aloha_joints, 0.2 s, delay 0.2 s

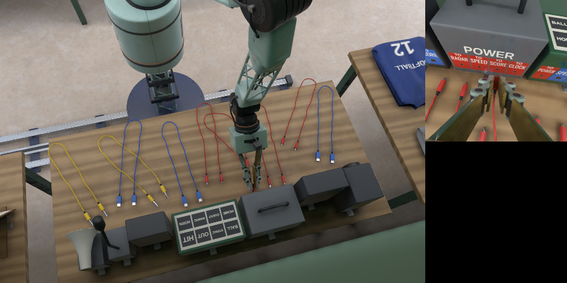R joints 67 63 125 20 -47 4, 258 -756 63, 0 -65 -76, -100 0 0, 11. Torso joints 286. Base. Camera -7 -1044 1302, 12 37 -92, 97 -25 2
[1.168, 1.093, 2.175, 0.357, -0.822, 0.065, 0.06, 0.286, 0.000, 0.000, 0.000]

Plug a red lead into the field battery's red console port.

[1.182, 1.091, 2.131, 0.359, -0.777, 0.042, 0.00, 0.286, 0.000, 0.000, 0.000]
